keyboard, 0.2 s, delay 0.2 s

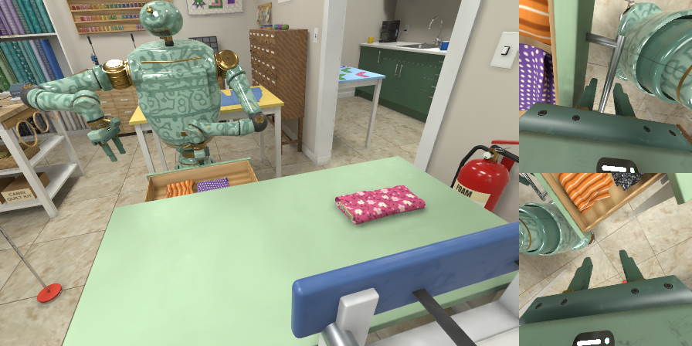R -582 425 903, 17 99 4, -11 6 -99, 50. L -309 613 1085, -1 100 3, -25 -3 97, 30. Base. Camera 1338, -3 51 86, 100 5 0

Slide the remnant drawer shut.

-
